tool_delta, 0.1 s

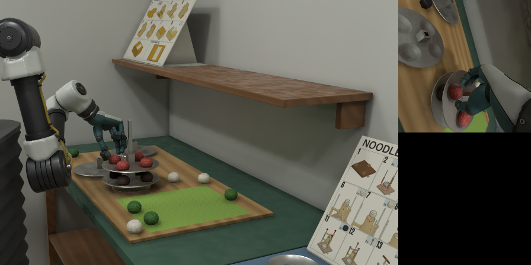R -264 415 1590, 33 92 -21, 54 0 84, 39, tips 15 19 125, 24 74 126, 6 72 125, -10 42 58, -22 41 53. Base. Camera 540, 0 22 98, 100 -1 0

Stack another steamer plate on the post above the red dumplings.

R508521478501508504503t500499500i500502500m500503500r500498505l501498503 B500500500
